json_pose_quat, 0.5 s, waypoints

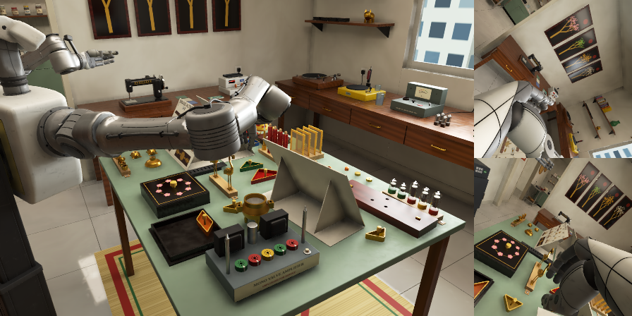R 542 -416 334, 11 19 -98, 47 85 22, 27, tips 15 29 134, 25 72 135, 7 72 135, -11 73 131. L 567 286 584, 90 -42 8, -43 -87 23, 104, tips 9 10 133, 25 -112 135, 7 -113 135, -11 -113 131. Base. Camera -384 -1045 784, 74 54 -41, 58 -81 -2
{"right": {"position": [0.542, -0.416, 0.334], "rotation": [0.028, 0.249, 0.962, 0.105], "gripper": 0.027, "thumb": [0.015, 0.029, 0.134], "index": [0.025, 0.072, 0.135], "middle": [0.007, 0.072, 0.135], "ring": [-0.011, 0.073, 0.131]}, "left": {"position": [0.567, 0.286, 0.584], "rotation": [0.240, 0.675, -0.070, 0.694], "gripper": 0.104, "thumb": [0.009, 0.010, 0.133], "index": [0.025, -0.112, 0.135], "middle": [0.007, -0.113, 0.135], "ring": [-0.011, -0.113, 0.131]}, "base": [0.000, 0.000, 0.000]}

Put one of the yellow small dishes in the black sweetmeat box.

{"right": {"position": [0.538, -0.420, 0.335], "rotation": [0.029, 0.248, 0.962, 0.107]}, "left": {"position": [0.562, 0.280, 0.587], "rotation": [0.238, 0.674, -0.071, 0.695]}, "base": [0.108, -0.067, -0.173]}
